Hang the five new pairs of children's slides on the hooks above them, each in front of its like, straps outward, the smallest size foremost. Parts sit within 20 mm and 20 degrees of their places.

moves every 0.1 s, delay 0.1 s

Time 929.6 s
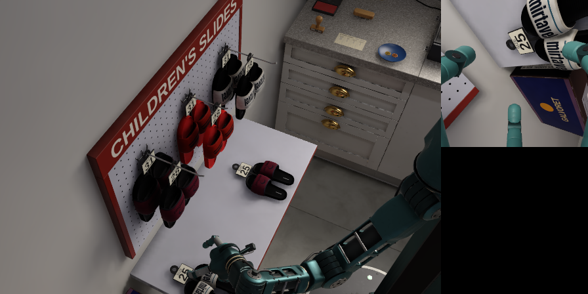C552 R482822395450583526498528404101t500444653i557533652m452528652e569804384

R491524495492500484500
R493519497493500487500
R495514498495500491500
R498508499497500495500
hold
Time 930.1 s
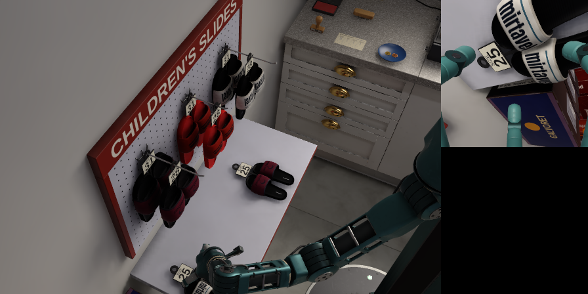C552 R479833393471594515503517402101t500444653i557533652m452528652e559794385

hold
R503514499497500496500t500498500i497499500
R505528498495500491500t500501500i493496500
R503532499495500490500i496497500
R499527500496500493500i495497500
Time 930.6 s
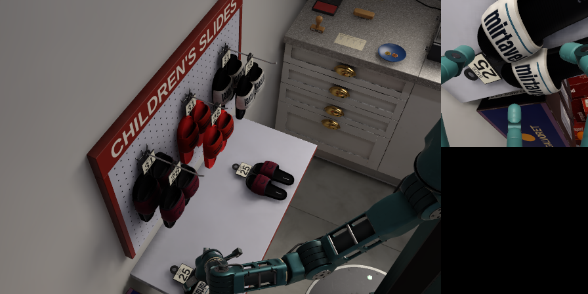C552 R480841392479597511504512401099t500443653i553531652m452528652e557793386

R499519500498500496500t500498500i499499500m501499500
R499511500499500498500t500504500i490494500m509495500
R500505500t500499500i498499500m499500500
Rt500506500i492496500m506497500
R500500500t500499500i502501500m496503500
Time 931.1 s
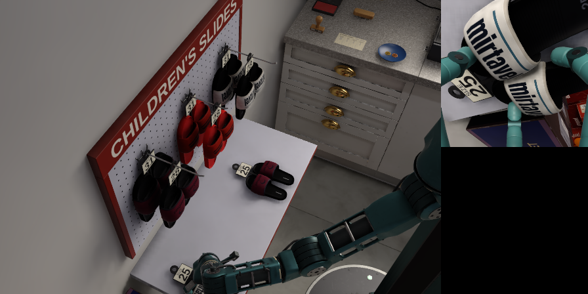C552 R480848392484598508504509400090t500445653i546527652m455526653e554788386

hold
hold
Rt500513500i489494500m512493500
Rt500518502i489494502m510494502
Rt500511505i485491500m507496504
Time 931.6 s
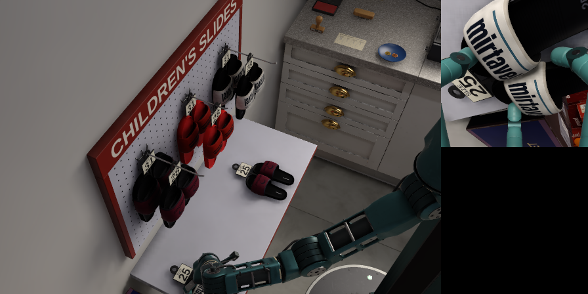C552 R480848392484598508504509400089t500447653i546527653m455526653e554789386

Rt500509504i482490496m508496503
Rt500510504i482490496m508495503
Rt500511503m508495502
Rt500514501m508495502
Rt500515500i484491496m510494501
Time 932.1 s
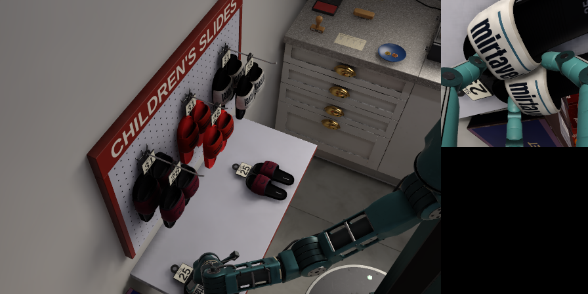C552 R480847392484598509504510401064t500461660i536521654m465520658e554788386

Rt500513499i483490495
Rt500511499
hold
R501504499499500499500
R501503499
R501499499
R501493499500500500500
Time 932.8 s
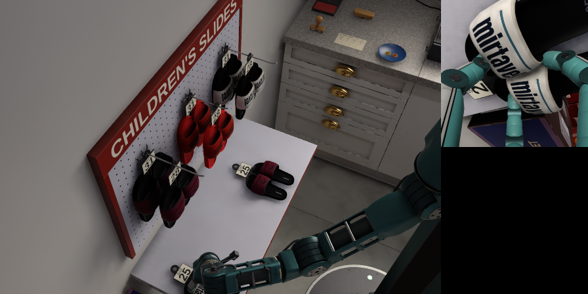C552 R480847392484598508505509401062t500464661i537522654m467519660e554788386

R501479499502500505500
R503467498505500510500
R506463498506500513500
R506466498507500514500
R504479499505500509500
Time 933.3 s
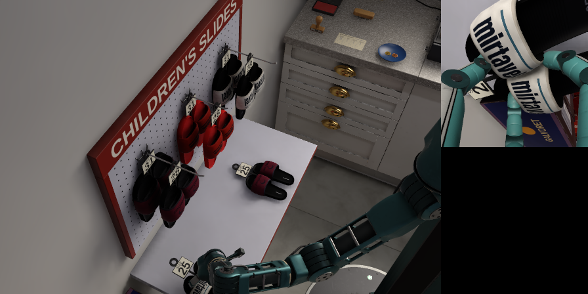C552 R481834391470594515503516401060t500465661i538522654m468518660e559795385

hold
R499499500
hold
hold
hold
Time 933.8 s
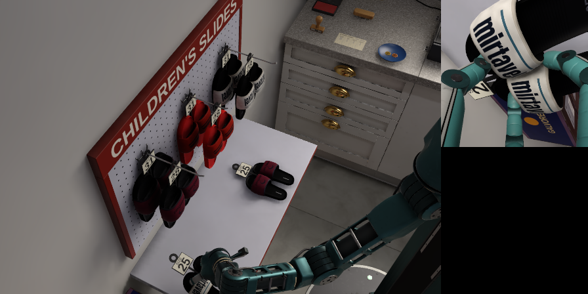C552 R481830391465592518502520402060t500465661i538522654m468518660e562797384

R507497512500501502500
R514495526501501503500
R522493540501502504500
R525490547501502505500
R528489550502502507500
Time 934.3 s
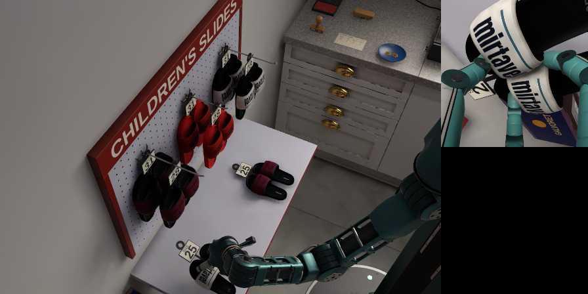C552 R487828403461590519499520402060t500465661i538522654m468518660e567803389

R529489550503502508500
R529488550503503509500
R529487550503503509500
R530486549504503510500
R530486549505503511500
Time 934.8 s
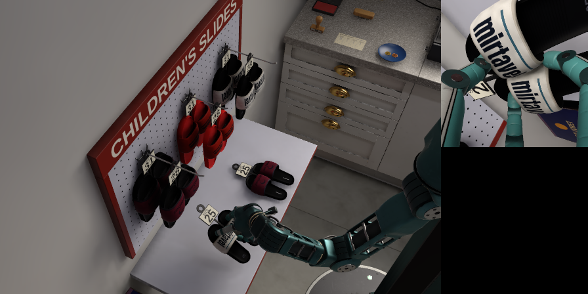C552 R502822429449583524492524403060t500465661i538522654m468518660e583814400

R530485548505503511500
R530484547505502511500
R530482546506502512500
R530480546507502513500
R529477546507502514500
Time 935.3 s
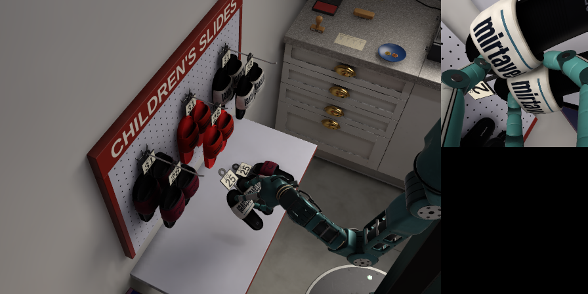C552 R517813453435568533483530406060t500465661i538522654m468518660e600821407

R528476545508502514500
R527473544509501514500
R526471542509500514500
R526468541510500514500
R525466540511500514500
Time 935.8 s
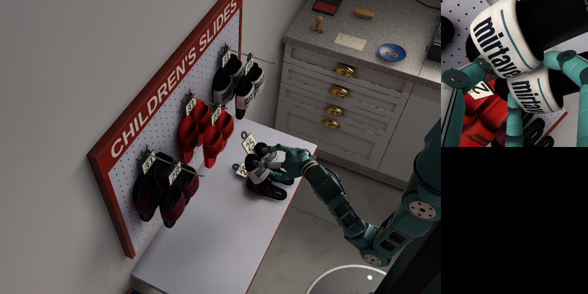C552 R531799476421545542474537411060t500465661i538522654m468518660e612823408

R524463538512500514500
R524461537512499514500
R523460535512499514500
R523459534512499514500
R521460531511499512500
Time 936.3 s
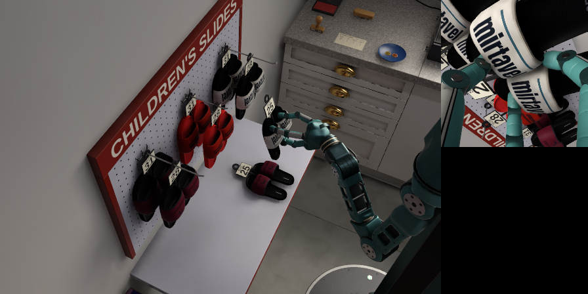C552 R543778495413515546465547419060t500465661i538522654m469518660e614823413

R520462529510499511500
R516468523508499509500
R513475517506499507500
R507485509503499504500
R503494503
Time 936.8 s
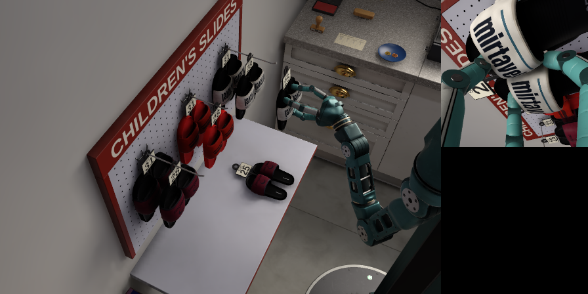C552 R551761508411494545459552425060t500465661i538522654m469518660e612821424

hold
R500501500500501500500
hold
hold
R489497504502500504500
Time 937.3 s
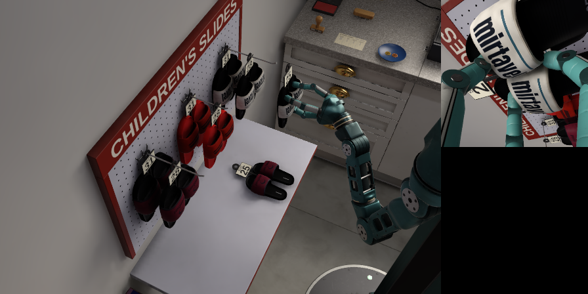C552 R551761508411493545458552426060t500465661i538522654m469518660e612820425

R479495508503501506500
R478496507502501505500
R485498505501500502500
R490500504
R491501505
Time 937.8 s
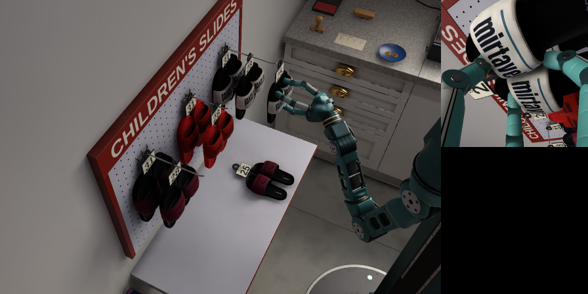C552 R543759511412487545455552427060t500465661i538522654m469518660e609819427

R489503506
R486505507500500501500
R480505511501500502500
R477504512502500503500
R482505509501500503500
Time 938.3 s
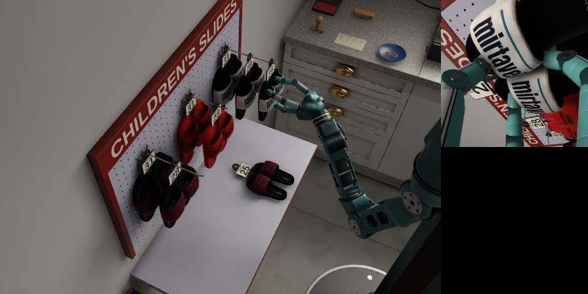C552 R536761515412484545454552428060t500465661i538522654m469518660e606818429

R491506504501500502500
R498504500
hold
hold
hold
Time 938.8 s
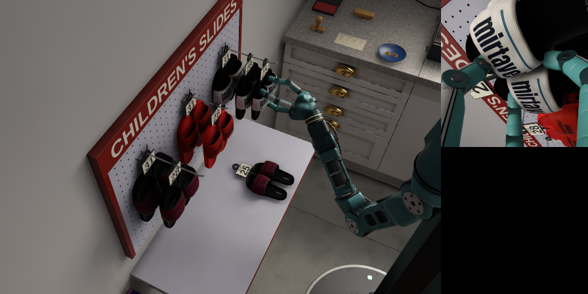C552 R532763517413482545453551429060t500465661i538522654m469518660e604817431

Rt500492499i507504500m489506500
Rt500483498i519511500m481511500
Rt500490496i519511499m487508499
Rt500491496i517510498m491505497
Rt500491495i502501498m492504496
Rt500487495i496497499m493504496
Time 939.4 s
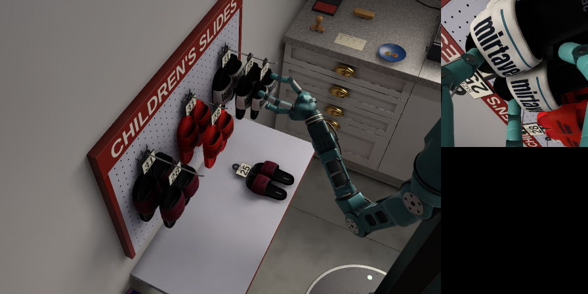C552 R532763517413482545453551429092t500453657i556532653m454526659e604817430

Rt500492497i493496500m496503497
Rt500498498m499500497
Rm502499497
Rm503498498
Rt500501500
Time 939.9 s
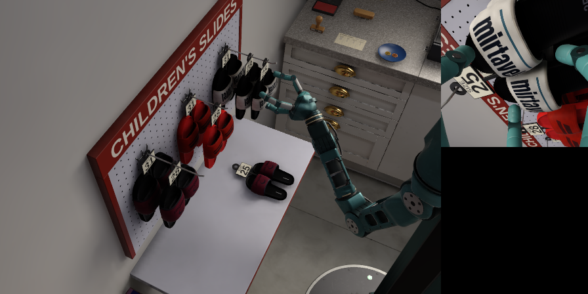C552 R532763517413482545453551429097t500443653i551529653m451528653e604817430

hold
R501500500
R505500498
R511500494
R522500488
R531501484499500500500
R531505483497500496500
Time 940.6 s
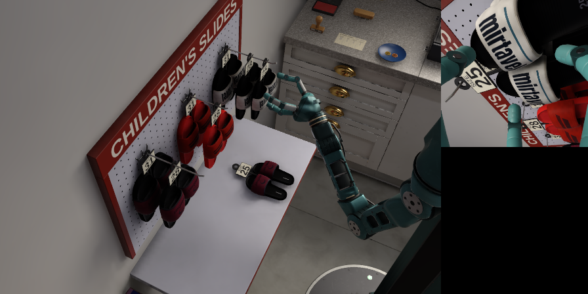C552 R537763514413482545453551429097t500444653i551529653m452528653e607819428

R525510483496500492500
R516516485494500488500
R510522486492500485500
R505526487491500483500
R502529488491500482500
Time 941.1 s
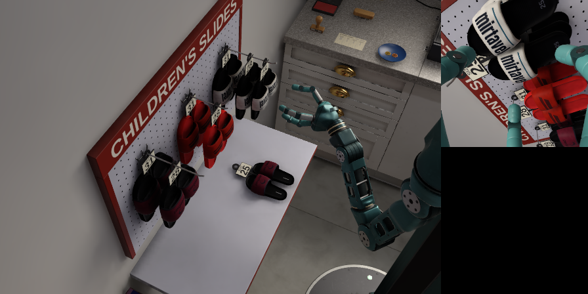C552 R548770506411499546460552424097t500444653i550529653m452528653e613822420

R498532489491500482500
R495535490490500482500
R492537490490500482500
R489538491490500482500
R487539492490500481500
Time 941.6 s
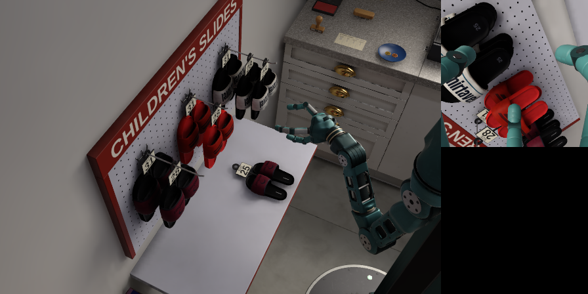C552 R547788501417534544476548416097t500444653i550529653m452528653e613822418

R486539493490499482500
R485539494490500482500
R484538494490500482500
R483537494490500481500
R483536495491500482500
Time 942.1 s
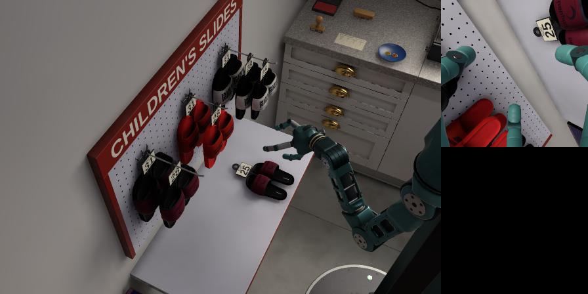C552 R541809497433566535490538408097t500444653i550529653m452528653e608821421

R484534496491500482500
R485532496490500482500
R486528497491500483500
R487525498492500484500
R490519498493500487500
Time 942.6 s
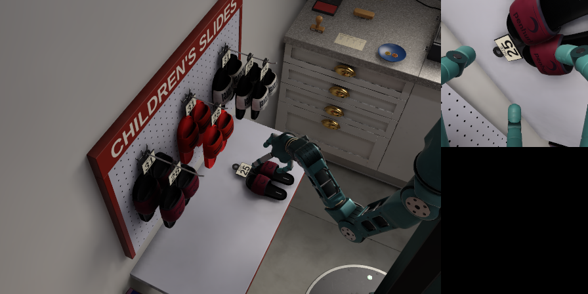C552 R533827494458588521500524403097t500444653i550529653m452528653e597817426

R492514498495500491500
R496508499498500495500
hold
hold
hold
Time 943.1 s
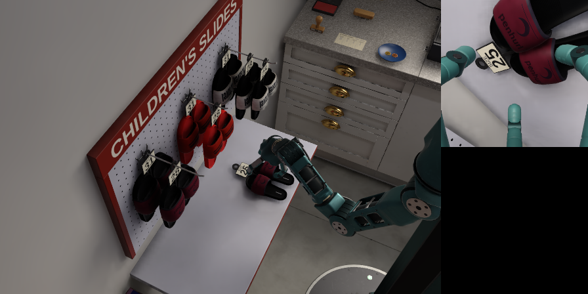C552 R530833493471595515503517401097t500444653i550529653m452528653e591814429

R503514498497500496500m501499500
R504527497495500491500t500505500i492495500m508495500
R503532498495500490500t500501500i499499500m500500499
R499527500496500492500t500504500i494497500m505497500
R499519501t500498500i502501500m496502500
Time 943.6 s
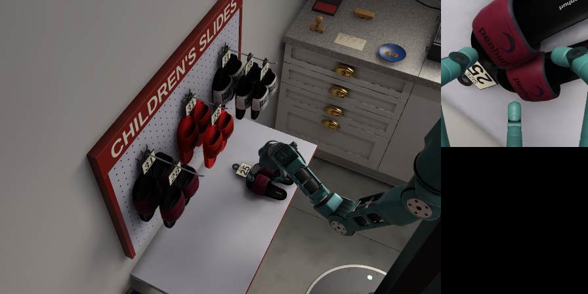C552 R532843492482598509504510401089t500446653i547527653m455526652e590813430

R499511501499500498500
R501506500m496502500
hold
R500500500
hold
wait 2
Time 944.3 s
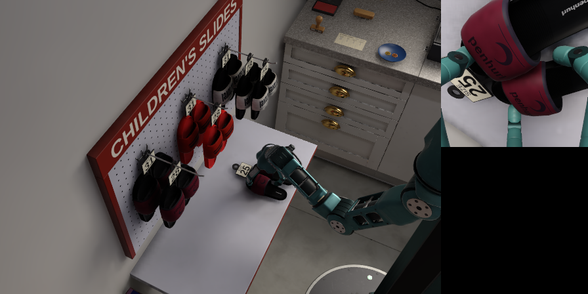C552 R531848493484598508505508400094t500445653i548528653m452528653e589813430

Rt500521500i484491500m515491500
Rt500514504i492496504m507496504
Rt500507503i482489497m507496504
Rt500514498i482489496m508496503
Rt500517501i482490496m509495502
Rt500513503m510494502
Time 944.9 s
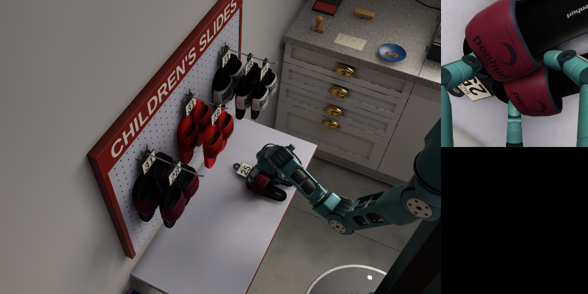C552 R531848493484598508505508400072t500458656i538522654m459523656e589813430

Rt500507503i483490497m510494501
Rt500503501i481490496m512493500
Rt500502500i480489496m509495500
Rt500502500i480490496m508496500
hold
hold
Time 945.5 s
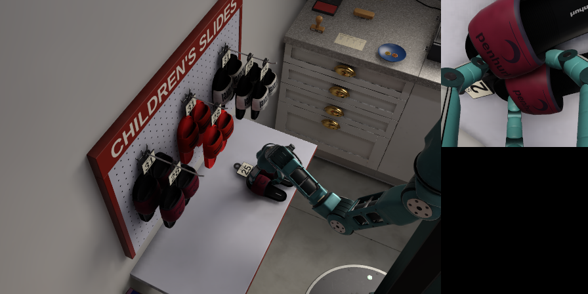C552 R531847493484598508505509400066t500463659i540523655m464521659e589813430

R500498500
R500492500501500500500
R501478499503500505500
R503466498505500510500
R506462498507500513500
R506466497507500513500
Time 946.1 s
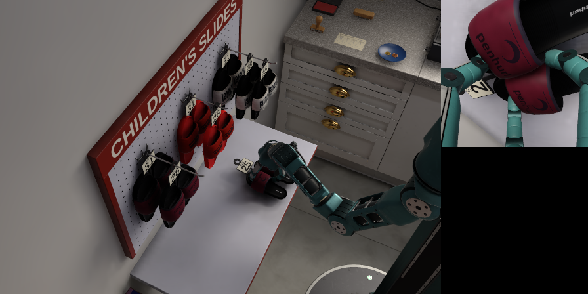C552 R532840493477597511504513401066t500463659i540523655m464521659e591814429

R503479498504500509500
hold
R499500501500500501500
hold
hold
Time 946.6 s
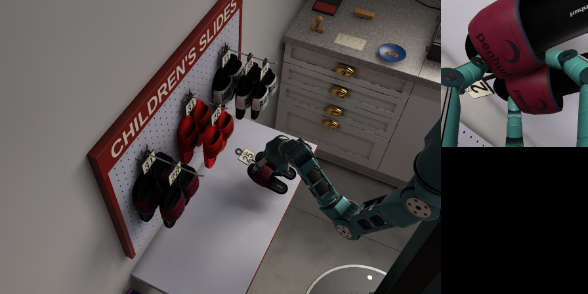C552 R533830492465592517502519402066t500463659i540523655m464521659e594816427

R498493490502500502500
R495486480503500505500
R492479470504500508500
R491475465505500511500
R489472459507500513500
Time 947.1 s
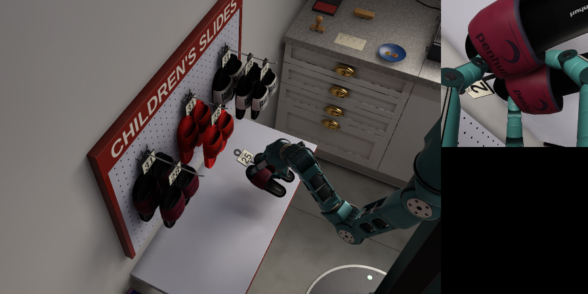C552 R531827487461590520501522402066t500463659i540523655m464521659e596817423

R488469456508499514500
R487468454508499515500
R487467454508499516500
R486467454509500517500
R486467454509500518500
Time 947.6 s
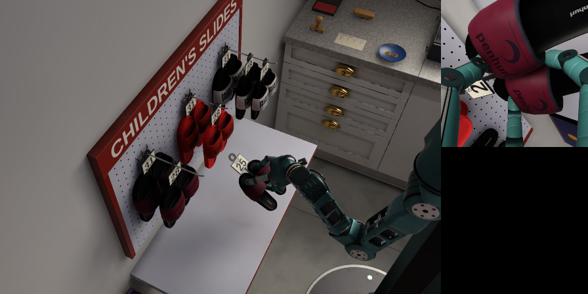C552 R524809464438572532493536407066t500463659i540523655m464521659e601821411

R485467454509499518500
R484467455509499518500
R483466456510499518500
R482466457510499518500
R481466458509499518500
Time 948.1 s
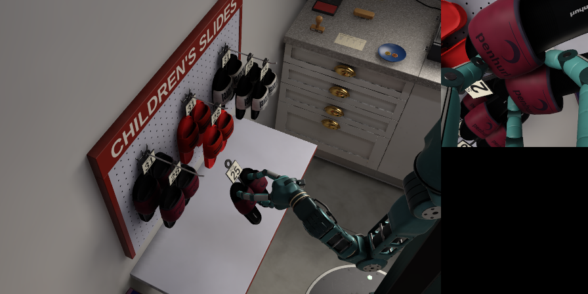C552 R516793443421546541482546413066t500463659i540523655m464521659e604822403

R481466458509499517500
R481465458509499516500
R481465459508500515500
R482467462507500514500
R483470466506499512500
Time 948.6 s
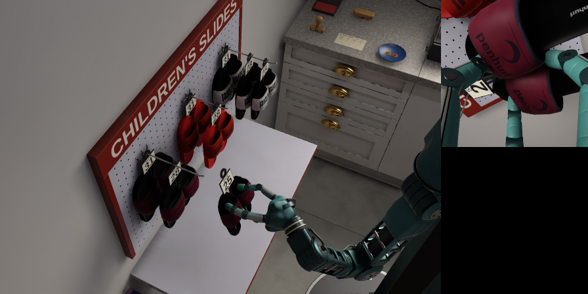C552 R506773419412511545466552422066t500463659i540523655m464521659e597820395

R486476472505499510500
R490481478504499508500
R495489487
hold
hold
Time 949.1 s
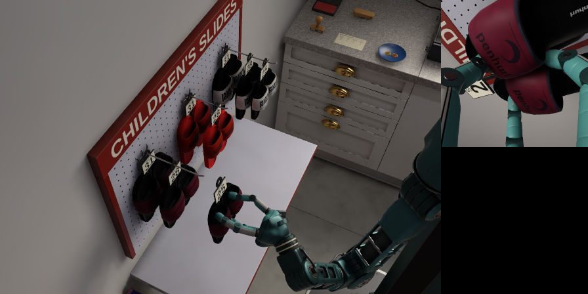C552 R499761405411493545459552426066t500463659i540523655m464521659e589816388

R500500501
hold
hold
R488497505503501503500
R478495510505501506500
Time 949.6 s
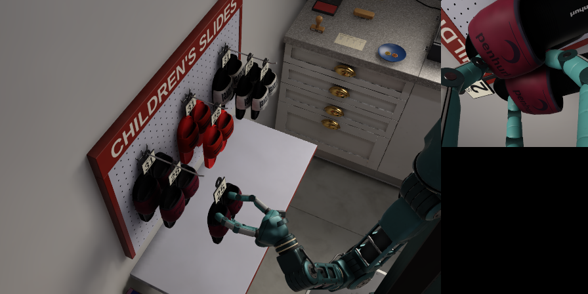C552 R499761406411493545459553426066t500463659i540523655m464521659e589816388

R479496510
R486498507502500502500
R491499505
R491500505
R489503506
